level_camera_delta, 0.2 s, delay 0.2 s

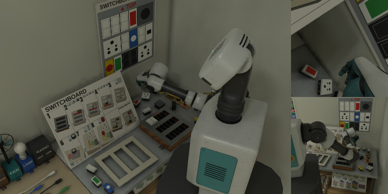R 2 948 1258, 14 95 28, -78 -7 63, 35, tips 15 12 125, 15 81 125, 6 43 74, -10 40 66, -21 39 59. Base. Camera 1051, 0 63 78, 100 0 0

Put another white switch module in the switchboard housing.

R534502559498503505500t500500500i500500500m500500500r500500500l500500500 B500500500
